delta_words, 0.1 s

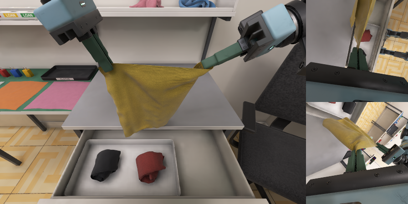R 125 126 269, -83 56 9, -45 -56 -70, 2. L -103 127 267, 34 94 3, 1 3 -100, 2. Base. Head 0 42. Camera 524, 0 67 74, 100 0 0

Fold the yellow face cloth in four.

R right 0 tipaway 0 close 2 L right 0 close 2
